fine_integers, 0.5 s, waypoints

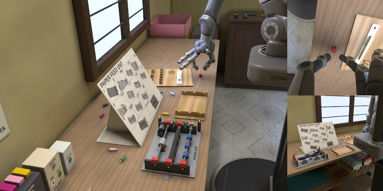R 427 -240 67, 13 -10 -99, 92 38 9, 25, tips 0 -25 176, 30 119 162, 0 23 178, -30 125 157. Base. Camera 146 1275 686, 35 -81 -46, -93 -37 -6
42685,-23954,6715,16691,24664,-91,2457,0,-2499,17554,3034,11885,16206,0,2288,17805,-3034,12466,15704,0,0,0

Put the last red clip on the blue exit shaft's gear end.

42512,-23889,2833,16834,24580,-97,2438,0,-2510,17545,3034,12444,15643,0,2323,17837,-3034,12492,15716,9,0,0
